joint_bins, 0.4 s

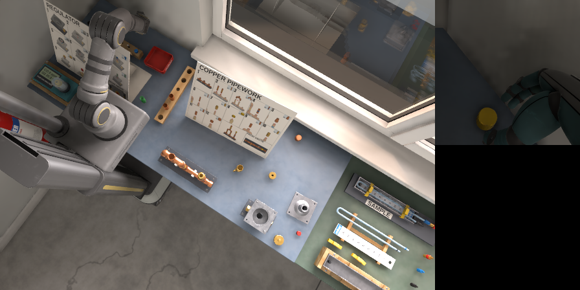R joints -7 53 11 95 94 16 -96, 528 237 42, -16 34 -93, 91 42 -1, 44, tips 13 11 105, 18 67 105, 3 68 106. Torso joints 574. Base. Camera 38 -504 1176, 17 9 -98, 53 -85 2

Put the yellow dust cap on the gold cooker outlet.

128 129 128 127 126 128 129 138 128 128 128 128 128 128 128 128 128 128 128 128 128
